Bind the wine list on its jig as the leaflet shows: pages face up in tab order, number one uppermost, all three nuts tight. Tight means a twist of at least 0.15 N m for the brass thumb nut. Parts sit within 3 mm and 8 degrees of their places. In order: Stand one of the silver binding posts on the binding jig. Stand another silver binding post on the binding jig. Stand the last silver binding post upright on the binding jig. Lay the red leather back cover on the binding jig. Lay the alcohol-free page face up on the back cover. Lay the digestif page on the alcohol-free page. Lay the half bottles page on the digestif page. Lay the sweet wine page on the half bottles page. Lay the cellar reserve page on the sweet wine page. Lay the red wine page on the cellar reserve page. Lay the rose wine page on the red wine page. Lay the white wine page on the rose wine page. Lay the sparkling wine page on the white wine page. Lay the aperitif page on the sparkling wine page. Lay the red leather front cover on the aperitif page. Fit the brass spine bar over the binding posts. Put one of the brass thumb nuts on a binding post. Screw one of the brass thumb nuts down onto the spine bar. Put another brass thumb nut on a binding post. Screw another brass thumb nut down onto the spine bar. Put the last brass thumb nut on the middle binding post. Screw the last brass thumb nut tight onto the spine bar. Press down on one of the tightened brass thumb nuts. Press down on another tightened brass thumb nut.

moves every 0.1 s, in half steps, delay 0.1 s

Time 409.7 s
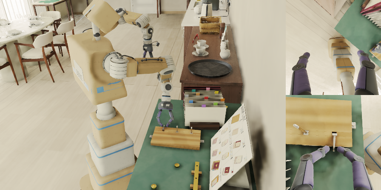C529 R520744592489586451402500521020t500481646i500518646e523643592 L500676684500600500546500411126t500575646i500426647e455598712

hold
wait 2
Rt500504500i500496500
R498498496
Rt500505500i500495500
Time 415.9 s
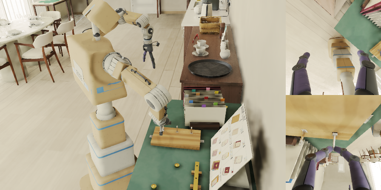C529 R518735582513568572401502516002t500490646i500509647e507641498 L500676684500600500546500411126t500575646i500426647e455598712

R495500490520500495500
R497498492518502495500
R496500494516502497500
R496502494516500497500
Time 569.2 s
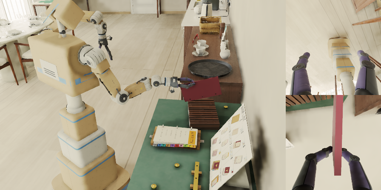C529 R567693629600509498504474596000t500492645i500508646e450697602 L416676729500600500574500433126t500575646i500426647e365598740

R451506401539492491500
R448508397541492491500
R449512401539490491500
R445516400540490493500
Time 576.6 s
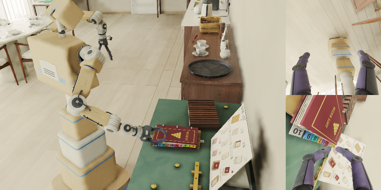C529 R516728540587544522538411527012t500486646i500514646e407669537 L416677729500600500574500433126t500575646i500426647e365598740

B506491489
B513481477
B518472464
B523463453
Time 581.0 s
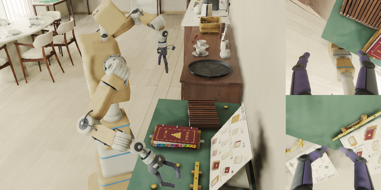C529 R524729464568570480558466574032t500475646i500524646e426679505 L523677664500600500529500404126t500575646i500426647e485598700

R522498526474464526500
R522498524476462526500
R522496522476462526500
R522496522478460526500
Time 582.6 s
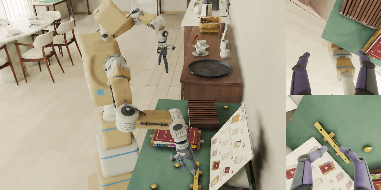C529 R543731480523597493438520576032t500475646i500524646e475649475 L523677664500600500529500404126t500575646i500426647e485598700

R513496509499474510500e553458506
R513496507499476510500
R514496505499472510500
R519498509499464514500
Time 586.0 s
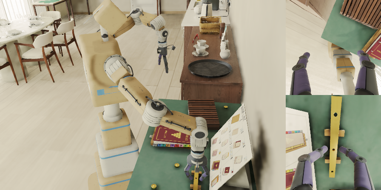C529 R551747483500600500402500521029t500477646i500523646e503653488 L523676664500600500529500404126t500575646i500426647e485598700

Rt500504500i500496500
Rt500504500i500496500
Rt500504500i500496500
Rt500504500i500496500
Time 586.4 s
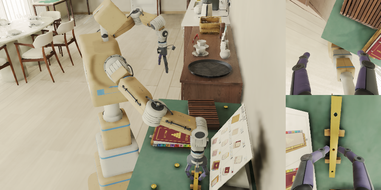C529 R551747483500600500402500521019t500482646i500518646e503653488 L523676664500600500529500404126t500575646i500426647e485598700

Rt500499500i500499500
Rt500504498i500493497
Rt500509496i500486494
Rt500513495i500482492
Ri500483493
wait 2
R496482504
R496456506
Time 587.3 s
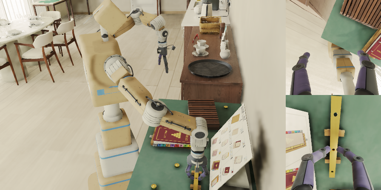C529 R551747483500600500402500521015t500485645i500516646e503653488 L523677664500600500529500404126t500575646i500426647e485598700

R493444519500508500500
R489446535500520500500
R486458555500532500500e497480492
R485472569500540500500e504484498
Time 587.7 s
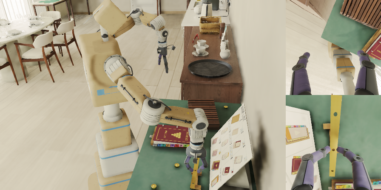C529 R550737488501600499405501530015t500485645i500516646e500649485 L523676664500600500529500404126t500575646i500426647e485598700

R484482579502544500500e510492503
R482486584502546502500e515498509
R482484584502546502500e521500515
R484484579502544500500e523500516
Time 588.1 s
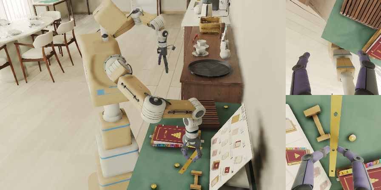C529 R547734505500600499419501559015t500485645i500516646e501646484 L523677664500600500529500404126t500575646i500426647e485598700

R482486582500544500500e528504522
R482486584500546500500e532504526
R484486579502544500500e534502530
R484484581502546502500e539500533
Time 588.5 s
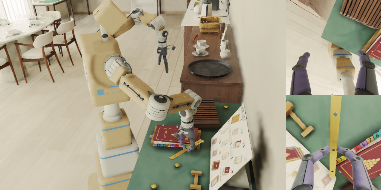C529 R544732522501600499442501582015t500485645i500516646e506646488 L523677664500600500529500404126t500575646i500426647e485598700

R482484582502546502500e541500539
R482486582500544500500e543498543
R482486584500544500500e546494549
R484486581500546502500e546490553
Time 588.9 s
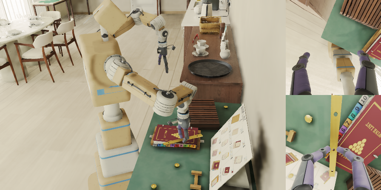C529 R541729539500600499472501596015t500485645i500516646e514646495 L523677664500600500529500404126t500575646i500426647e485598700

R484484581500546502500e544490557
R484484581500546500500e543488561
R484490579500542500500e541484565
R488498579502538500500e537486569
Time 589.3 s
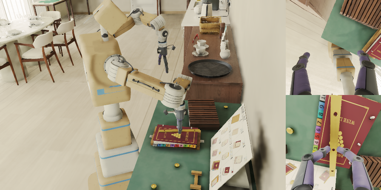C529 R538727556500600499505501600015t500485645i500516646e524644507 L523676664500600500529500404126t500575646i500426647e485598700

R493508569502526500500e531488566
R498516558500514500500e525492562
R503516538e515498545
R501506520
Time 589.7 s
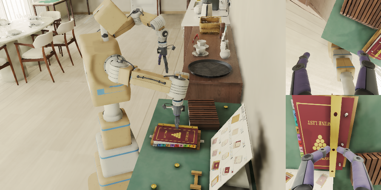C529 R538730570500600499521501598015t500485645i500516646e530641521 L523676664500600500529500404126t500575646i500426647e485598700

hold
hold
hold
hold
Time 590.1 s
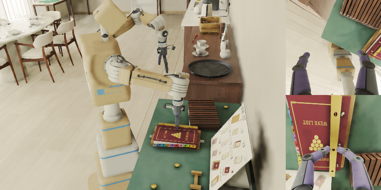C529 R538731571500600500521501598015t500485645i500516646e531641523 L523676664500600500529500404126t500575646i500426647e485598700

hold
R498498498
hold
hold
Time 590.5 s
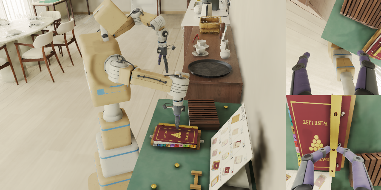C529 R538731571500600500521501598015t500485645i500516646e531641523 L523677664500600500529500404126t500575646i500426647e485598700

hold
R497498516500500498500e508492524
R496500528498500496500e511490537
R496504528498500496500e511490541
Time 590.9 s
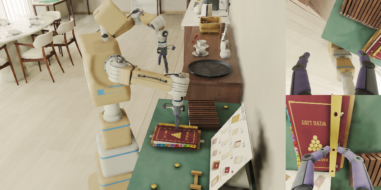C529 R538732573500600499521501598015t500485645i500516646e532641524 L523676664500600500529500404126t500575646i500426647e485598700

R495508520498498496500e506496528
R497508510e503500518
R498508502e503496514
R498508500
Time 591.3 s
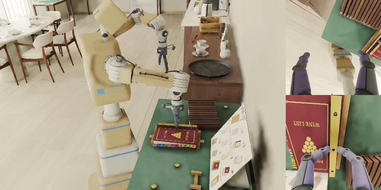C529 R538734576502600498520502598015t500485645i500516646e533640531 L523677664500600500529500404126t500575646i500426647e485598700

R498506500
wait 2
Rt500509497i500487496
Rt500503499i500496499
Rt500499500i500501500
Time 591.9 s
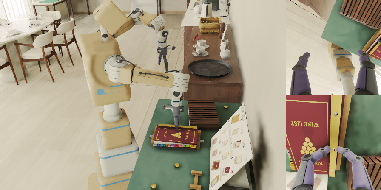C529 R538735576502600498520501598015t500484645i500516645e533640531 L523676664500600500529500404126t500575646i500426647e485598700

Rt500497500i500503500
R498500502t500495500i500505500
Rt500489500i500511500
Rt500488501i500509501
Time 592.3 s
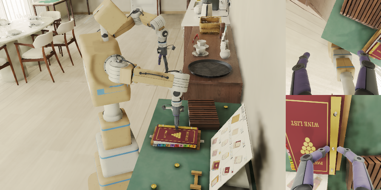C529 R538735576502600498520501598020t500482645i500518646e533640531 L523677664500600500529500404126t500575646i500426647e485598700

Rt500488501
R496498498t500492501
hold
R498494500
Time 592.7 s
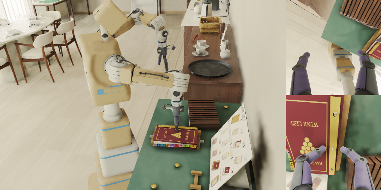C529 R538735576502600498520502598040t500470646i500527646e533640531 L523677664500600500529500404126t500575646i500426647e485598700

R498474498
R497454492500498500500t500502500e503464492
R493454462500478502500t500504500e497454464
R491466428500456502500t500505500e487460437
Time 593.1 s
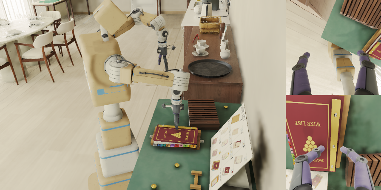C529 R538731575502600498520501598043t500468646i500527646e534636530 L523677664500600500529500404126t500575646i500426647e485598700

R489482405500440502500t500503500
R488494397498436502500
R488500393498432502500
R488504397498434502500
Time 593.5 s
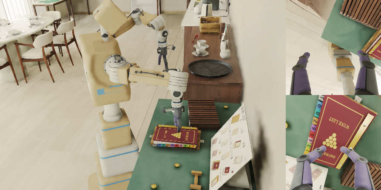C529 R536727557502600499480502598038t500472646i500527646e528630512 L523676664500600500529500404126t500575646i500426647e485598700

R488508395498434502500
R488512395500434502500
R488516395500432502500
R488518397500432500500
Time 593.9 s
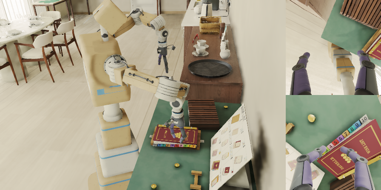C529 R534729534501600500437501578038t500472646i500527646e515630493 L523676664500600500529500404126t500575646i500426647e485598700

R489522401498438500500
R489526409498444500500
R491532434500456500500
R495532462500470498500
